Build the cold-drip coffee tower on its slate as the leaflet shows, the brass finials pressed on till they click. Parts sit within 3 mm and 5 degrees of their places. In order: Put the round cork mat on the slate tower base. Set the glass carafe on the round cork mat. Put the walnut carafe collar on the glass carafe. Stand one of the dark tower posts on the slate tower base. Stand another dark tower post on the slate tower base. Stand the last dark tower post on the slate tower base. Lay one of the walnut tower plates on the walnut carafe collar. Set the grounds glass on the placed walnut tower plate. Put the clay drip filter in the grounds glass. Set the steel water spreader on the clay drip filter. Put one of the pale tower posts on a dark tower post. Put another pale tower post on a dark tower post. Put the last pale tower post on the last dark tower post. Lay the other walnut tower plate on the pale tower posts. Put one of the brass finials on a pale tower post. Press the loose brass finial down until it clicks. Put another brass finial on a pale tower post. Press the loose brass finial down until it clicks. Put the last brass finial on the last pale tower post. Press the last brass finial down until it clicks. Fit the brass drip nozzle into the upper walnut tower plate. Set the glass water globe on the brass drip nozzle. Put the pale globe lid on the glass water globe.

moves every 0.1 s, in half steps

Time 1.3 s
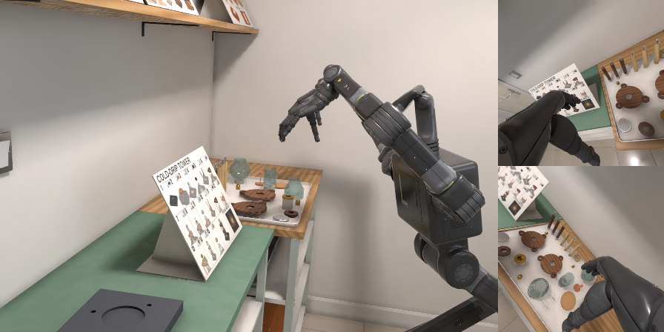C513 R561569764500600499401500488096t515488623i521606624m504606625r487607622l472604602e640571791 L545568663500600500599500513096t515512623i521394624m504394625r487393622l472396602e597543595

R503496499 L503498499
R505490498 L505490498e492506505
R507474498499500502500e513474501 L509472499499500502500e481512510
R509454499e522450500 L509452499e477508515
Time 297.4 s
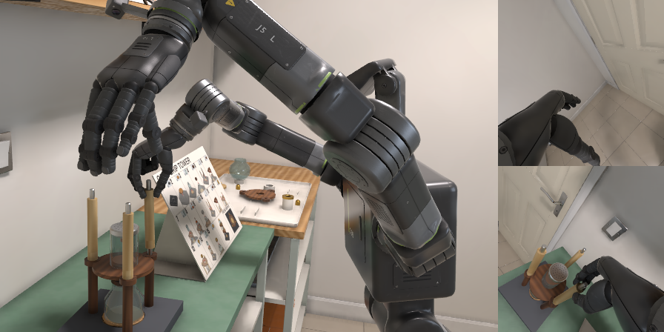C513 R453574507496600499401496488010t515534624i526559626m506558625r490543556l478542551e501547585 L466529396500600500544500590096t515512623i521394624m504394625r487393622l472396602e542526415

R503506503
R503506503t503520493i496485494m499493497
R501508503
R501508503
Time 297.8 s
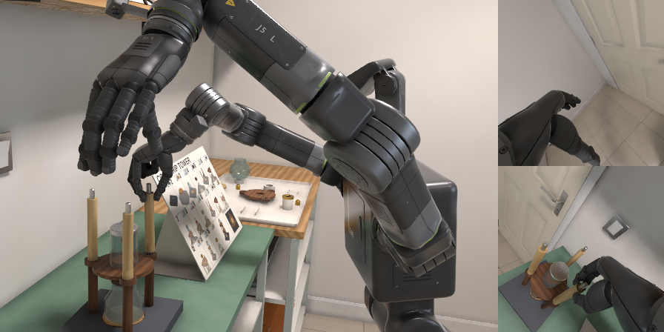C513 R453576507496600499401496488010t514534624i526559626m505558625r490543556l478542551e500548586 L466529396500600500544500590096t515512623i521394624m504394625r487393622l472396602e542526415

R503508503
R503508503
R504506501
R502502501
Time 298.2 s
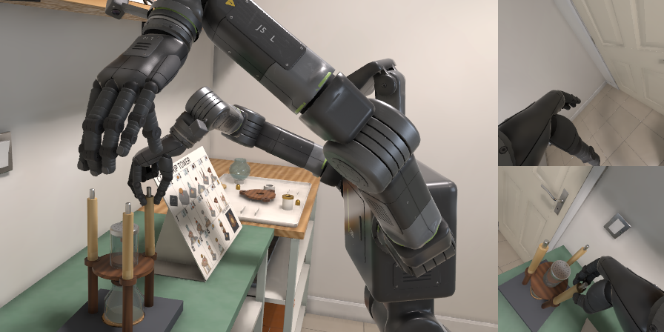C513 R453577507496600499401496488010t514533624i526559626m505557625r490543556l478542551e500549586 L466529396500600500544500590096t515512623i521394624m504394625r487393622l472396602e542526415

hold
R501500503
Rt505520493i495485494m501494497
hold
Rt504516495i496488496m500495498
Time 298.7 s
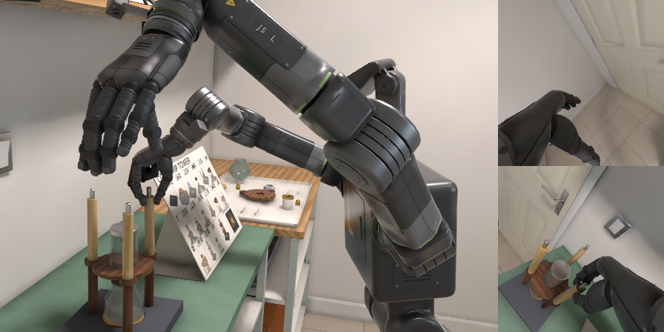C513 R453577507496600499401496488010t515533624i525559626m506557625r490543556l478542551e500549586 L466529396500600500544500590096t515512623i521394624m504394625r487393622l472396602e542526415

R503498503t501505499i499496499m500498500
Rt499500500i501500500m499500500
R501498503t499499500i501501500m500501500
Rt499499500i500501500m500502500
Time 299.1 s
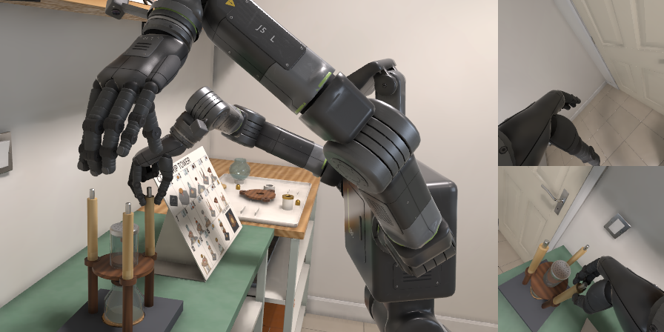C513 R453577507496600499401496488013t515532625i527561627m505558625r490543556l478542551e500549586 L466529396500600500544500590096t515512623i521394624m504394625r487393622l472396602e542526415

Rt500498500i500502500m500503500
Rt500495500i500506499m500507500r500499501l500499501
R504496501t501494500i498507499m500507500r500499502
Rt501497500i498504499m501505500r500498506l501498505
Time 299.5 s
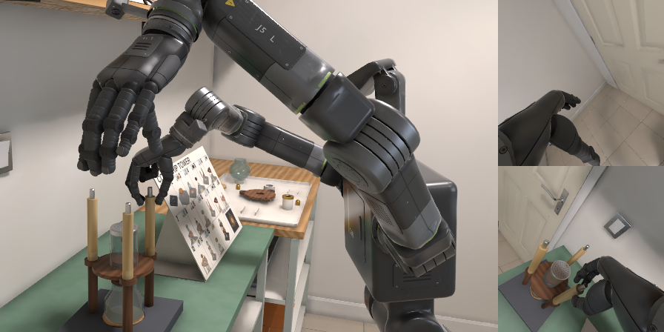C513 R453577507496600499401496488023t514527625i526566626m505565625r490542557l478541551e500549586 L466529396500600500544500590096t515512623i521394624m504394625r487393622l472396602e542526415

Rr500499504l501499504
Rt500501500r500499506l501499506
R504496501i499500500r500499505
Rl500499503
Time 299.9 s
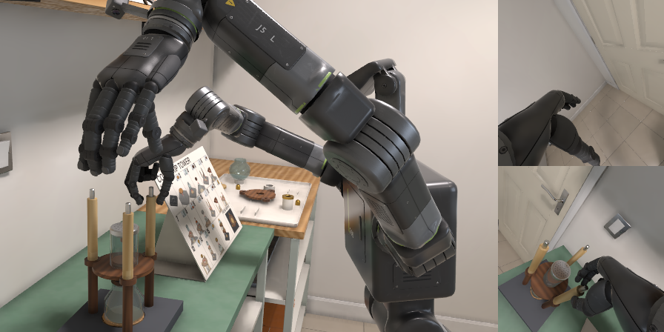C513 R453577507496600499401496488025t515527625i524567625m506567625r490540564l479539558e500549586 L466529396500600500544500590096t515512623i521394624m504394625r487393622l472396602e542526415

hold
R501498503r500500501l500500501
hold
R501492503
R501480503
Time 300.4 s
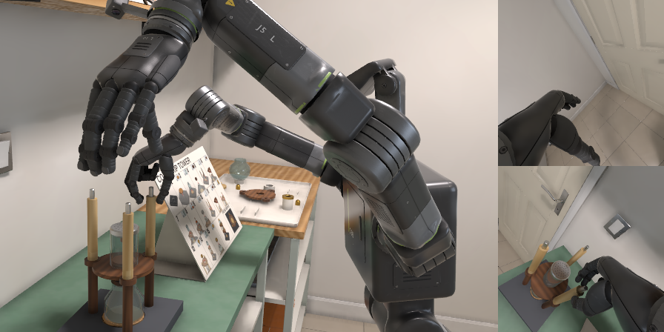C513 R453576507496600499401496488025t515527625i524567625m506567625r490540566l478539559e500549586 L466529396500600500544500590096t515512623i521394624m504394625r487393622l472396602e542526415

R504456501t500495500i500505500m500505500
R504432501t500489500i500510500m500511500
R504408501t500485500i500515500m500515500e518456481
R501396503499500502500e524444473
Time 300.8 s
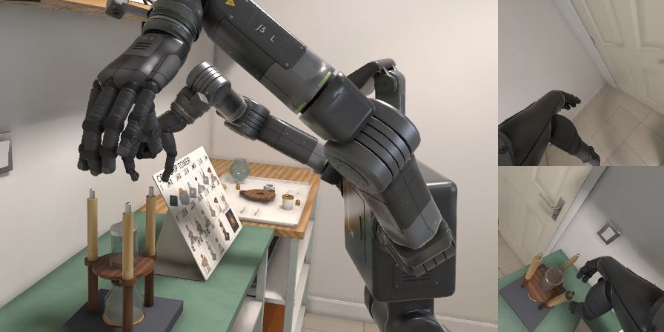C513 R453562507496600499401496488050t515515625i524580625m506579626r490540566l478539559e502543583 L466529396500600500544500590096t515512623i521394624m504394625r487393622l472396602e542525415

R506394513499502502500m500506500
R511414532500506500500
R517440562498510499500
R524470593498516499500
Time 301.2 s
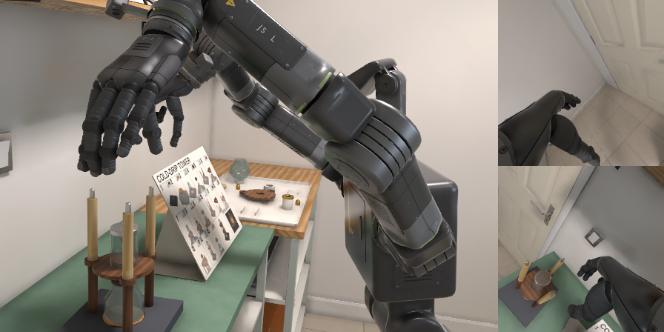C513 R456546515496600499400496493057t515511625i524583625m506583625r490540566l478539559e507534583 L466529396500600500544500590096t515512623i521394624m504394625r487393622l472396602e542525415

R530494610500520500500
R531510613500520500500e517510595
R532522611500520500500e527506596
R532528611501520498500e537504598
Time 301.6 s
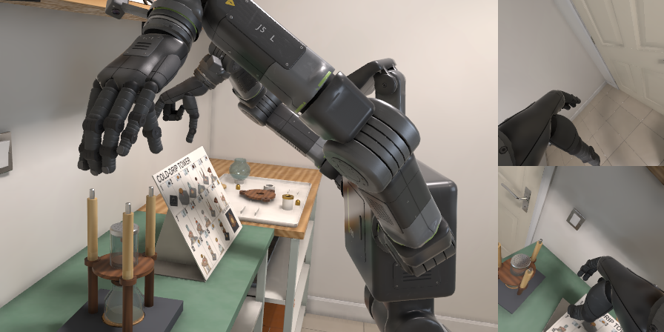C513 R461549538495600499400495508057t515511625i524583625m506583625r490540566l478539559e510535603 L466529396500600500544500590096t515512623i521394624m504394625r487393622l472396602e542525415

R533532609501520498500e539510593
R532534611501520498500e550506592
R530534610501520498500e552512587
R532532611501520498500e549522579
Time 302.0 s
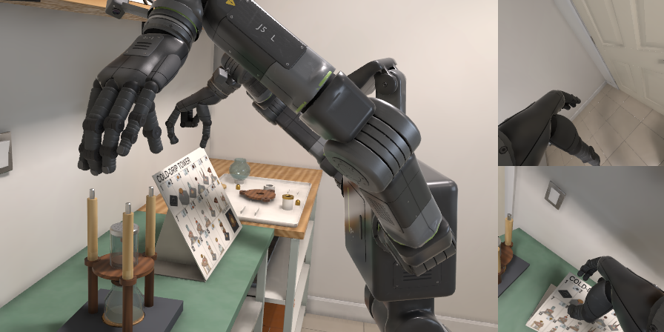C513 R468556560495600500402496522057t515511625i524583625m506583625r490540566l478539559e520537622 L466529396500600500544500590096t515512623i521394624m504394625r487393622l472396602e542525415

R530532610501520498500e546536576
R528532610501520498500e551538573
R530534610501520498500
R533532609500520500500
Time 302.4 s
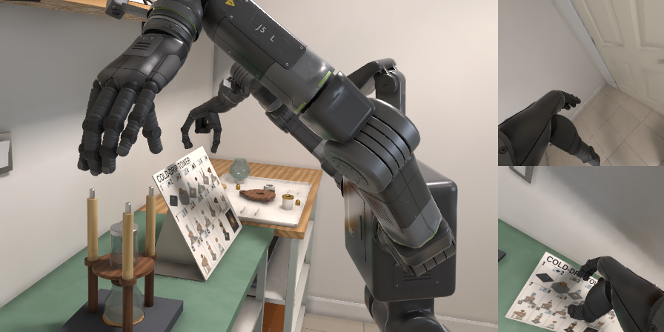C513 R473563583496600500407496535057t515511625i524583625m506583625r490540566l478539559e531545638 L466529396500600500544500590096t515512623i521394624m504394625r487393622l472396602e542526415

R533532609500520500500
R531532609501520498500
R529532608501520498500
R530532606500520500500
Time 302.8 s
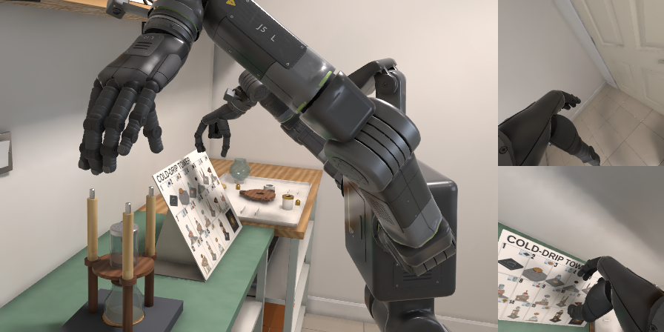C513 R479570605496600501413496548057t515511625i524583625m506583625r490540566l478539559e544556649 L466529397500600500544500590096t515512623i521394624m504394625r487393622l472396602e542526415

R531534609500520500500
R531532607501520498500
R531532609501522498500
R530532606500520500500
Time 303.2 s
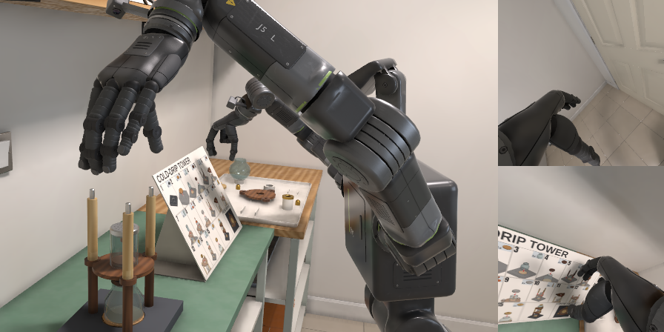C513 R485578628497600501421497561057t515511625i524583625m506583625r490540566l478539559e558567656 L466529397500600500544500590096t515512623i521394624m504394625r487393622l472396602e542526415

R531532609502520501500
R531532607502520501500
R530532606501520498500
R529532608501520498500
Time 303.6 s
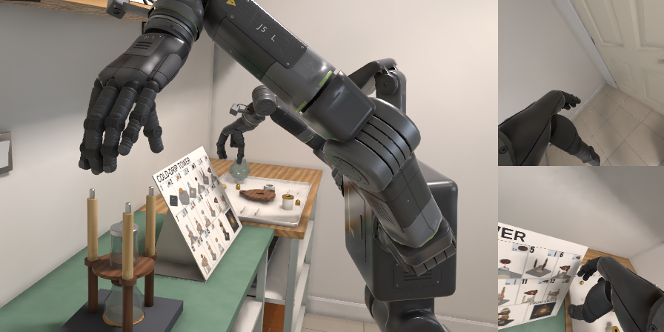C513 R491585650498600501430498571057t515511625i524583625m506583625r490540566l478539559e572575659 L466529397500600500544500590096t515512623i521394624m504394625r487393622l472396602e542526415

R530532606502520501500
R531532607502520501500e548530497
R531532607500520500500e537530497 Le497504501
R530532606500520500500
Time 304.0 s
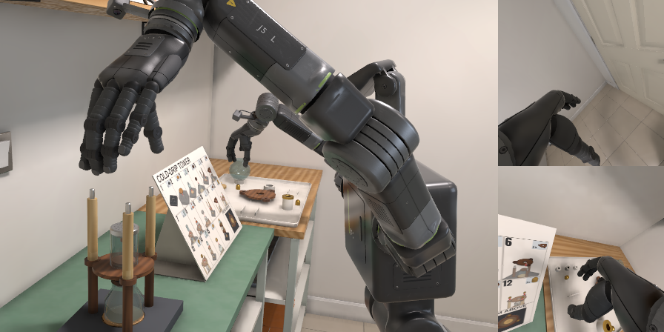C513 R498592672498600501441498580057t515511625i524583625m506583625r490540566l478539559e582581659 L466529397500600500544500590096t515512623i521394624m504394625r487393622l472396602e541526415

R527532607502520501500
R530534606503520499500
R530532606502520501500
R529532608502522501500e508506497
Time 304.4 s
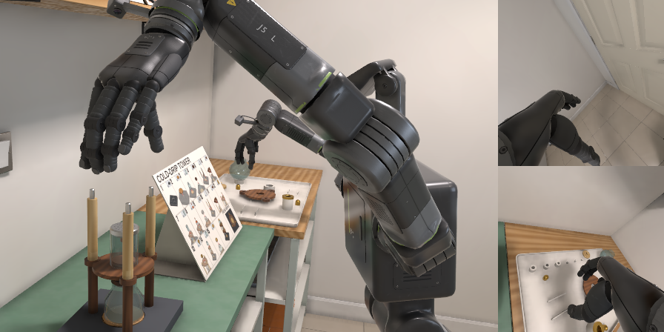C513 R504599695498600501453498588057t515511625i524583625m506583625r490540566l478539559e587583658 L466529397500600500544500590096t515512623i521394624m504394625r487393622l472396602e541526415

R528532605502522501500e498506499
R527530603502520501500
R530532606502520501500
R527532607503520499500
